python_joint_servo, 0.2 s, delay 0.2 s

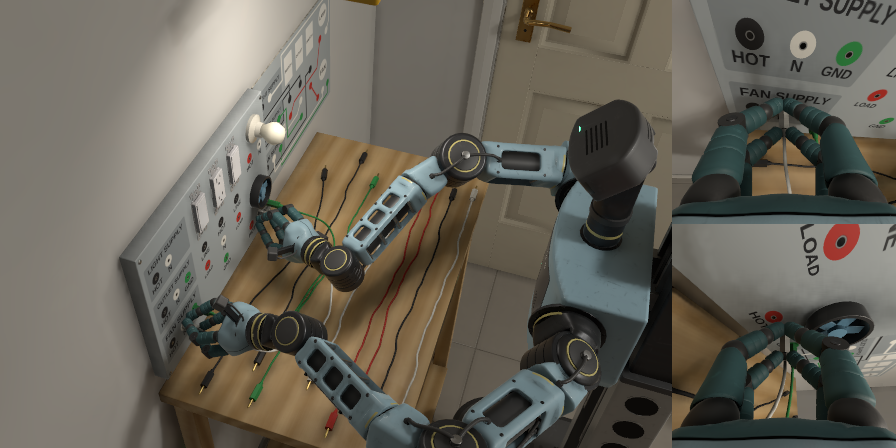R joints 103 -16 -122 59 -139 88 -50, 652 10 101, 87 -46 -17, 0 -35 94, 0, tips 19 -6 131, 19 6 131, -19 10 131, -19 -8 131. L joints 118 66 -119 103 -131 33 -21, 653 312 134, 91 -10 -41, -3 -98 17, 0, tips 19 5 131, 19 -7 131, -19 -9 130, -19 9 131. Torso joints 566. Base. Camera 176 963 1169, 23 -66 -71, -94 -33 0
right.servo_j([1.793, -0.272, -2.136, 1.032, -2.421, 1.543, -0.867])
right.gripper.move(0.000)
right.move_thumb(0.019, -0.006, 0.131)
right.move_index(0.019, 0.006, 0.131)
right.move_middle(-0.019, 0.010, 0.131)
right.move_ring(-0.019, -0.008, 0.131)
left.servo_j([2.063, 1.152, -2.082, 1.797, -2.284, 0.569, -0.360])
left.gripper.move(0.000)
left.move_thumb(0.019, 0.005, 0.131)
left.move_index(0.019, -0.007, 0.131)
left.move_middle(-0.019, -0.009, 0.130)
left.move_ring(-0.019, 0.009, 0.131)
torso.move(0.566)
base.move(0.000, 0.000, 0.000)

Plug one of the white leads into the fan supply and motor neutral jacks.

right.servo_j([1.818, -0.248, -2.127, 1.099, -2.423, 1.562, -0.849])
right.move_thumb(0.019, -0.003, 0.129)
right.move_index(0.019, 0.002, 0.129)
right.move_middle(-0.019, 0.003, 0.129)
right.move_ring(-0.019, -0.001, 0.129)
left.servo_j([2.070, 1.183, -2.073, 1.835, -2.303, 0.587, -0.355])
left.move_thumb(0.019, 0.002, 0.129)
left.move_index(0.019, -0.001, 0.129)
left.move_middle(-0.019, -0.002, 0.129)
left.move_ring(-0.019, 0.002, 0.129)
base.move(0.001, 0.000, -0.001)
